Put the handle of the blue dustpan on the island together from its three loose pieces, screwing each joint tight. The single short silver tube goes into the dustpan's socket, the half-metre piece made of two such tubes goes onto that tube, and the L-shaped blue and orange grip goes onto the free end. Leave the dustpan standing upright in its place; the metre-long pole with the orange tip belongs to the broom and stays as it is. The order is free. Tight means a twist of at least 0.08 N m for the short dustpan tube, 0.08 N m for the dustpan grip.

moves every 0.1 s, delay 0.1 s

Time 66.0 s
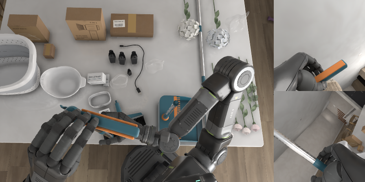C574 R476680266408494461462491592042t515518625i521575625m504575625r487576621l473578609e584672313 L484600262551503586489599504021t516473625i521437625m505438625r488436621l473440609e428690196

L505499504500480500500e516469451
L505499505500480501500e516477468
L504499505500480501500e512485489
L504498507500479500500
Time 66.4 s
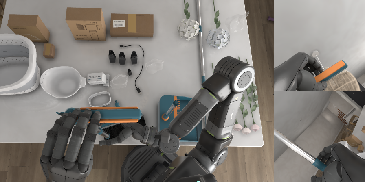C574 R476680266408494461462491592042t515518625i521575625m504575625r487576621l473578609e583672313 L485600264523503597487599500021t515473625i521437625m505438625r488436621l473440609e433678177

L503498509500476499500
L503498510500471500500
L503498510500468500500e527473505
L503498510500467500500e533471506
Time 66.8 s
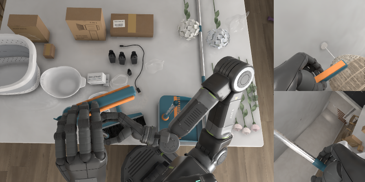C574 R476680266408494461462491592042t515518625i521575625m504575625r487576621l473578609e583672313 L484600268485503599489599495021t515473625i521437625m505438625r488436621l473440609e439672179

L502499510500467501500e536471510
L499499511500467501500e539473514
L497499511500467500500e537479524
L495500511500467500500e535485533
